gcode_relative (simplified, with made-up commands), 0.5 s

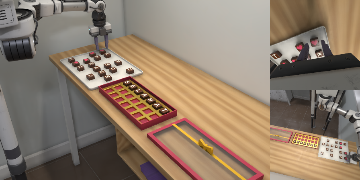R 727 402 45, 1 0 -100, 99 -10 1, 42. Base. Camera 62 -1114 706, 43 76 -50, 86 -51 -4

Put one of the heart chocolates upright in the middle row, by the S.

G91 G1 X-0.9 Y-0.8 Z-16.0 A0.0 B0.0 C0.0 S27.3
